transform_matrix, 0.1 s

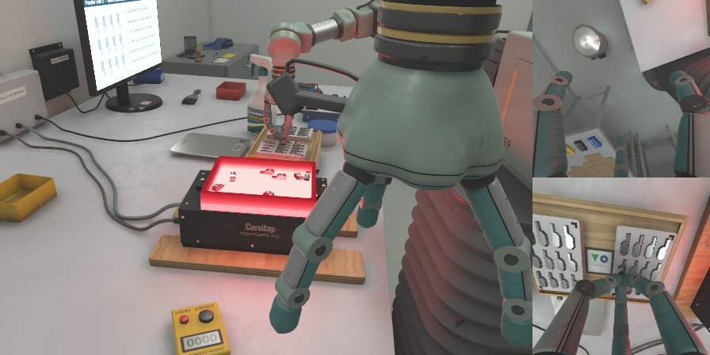R 482 -435 122, 0 0 -100, 53 85 0, 0, tips 0 -7 147, 5 6 147, -6 3 146. L 399 389 327, 0 0 -100, 0 -100 0, 142, tips 0 82 147, 71 -41 147, -71 -41 147. Base. Camera 477 626 517, 4 -89 -45, -100 -5 2
right matrix: -0.850 0.526 -0.003 0.482 0.526 0.850 -0.001 -0.435 0.002 -0.002 -1.000 0.122; gripper: 0.000; thumb: 0.000 -0.007 0.147; index: 0.005 0.006 0.147; middle: -0.006 0.003 0.146
left matrix: 1.000 0.001 -0.002 0.399 0.001 -1.000 0.000 0.389 -0.002 0.000 -1.000 0.327; gripper: 0.142; thumb: 0.000 0.082 0.147; index: 0.071 -0.041 0.147; middle: -0.071 -0.041 0.147
base: 0.000 0.000 0.000

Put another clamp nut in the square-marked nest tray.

right matrix: -0.856 0.517 -0.005 0.482 0.517 0.856 -0.002 -0.434 0.004 -0.004 -1.000 0.118; thumb: 0.000 0.003 0.141; index: -0.009 -0.005 0.137; middle: 0.008 -0.004 0.137
